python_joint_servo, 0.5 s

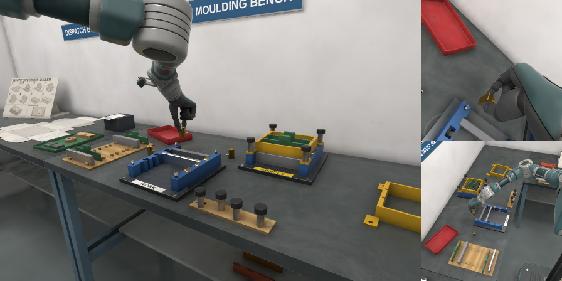R joints 71 42 -92 88 43 -49 58, 636 -134 118, 1 0 -100, 99 12 1, 3, tips 15 35 124, 16 62 125, 6 44 67, -10 40 59, -21 39 53. Torso joints 791. Base. Camera -46 -713 347, 79 53 -30, 54 -84 -3
arm.servo_j([1.237, 0.732, -1.613, 1.543, 0.756, -0.863, 1.007])
arm.gripper.move(0.003)
arm.move_thumb(0.015, 0.035, 0.124)
arm.move_index(0.016, 0.062, 0.125)
arm.move_middle(0.006, 0.044, 0.067)
arm.move_ring(-0.010, 0.040, 0.059)
arm.move_little(-0.021, 0.039, 0.053)
torso.move(0.791)
base.move(0.000, 0.000, 0.000)

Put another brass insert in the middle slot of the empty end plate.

arm.servo_j([1.150, 0.844, -1.629, 1.925, 0.508, -1.110, 1.365])
arm.gripper.move(0.000)
arm.move_thumb(0.016, 0.045, 0.121)
arm.move_index(0.017, 0.051, 0.121)
arm.move_middle(0.006, 0.045, 0.063)
arm.move_ring(-0.010, 0.041, 0.057)
arm.move_little(-0.021, 0.041, 0.051)
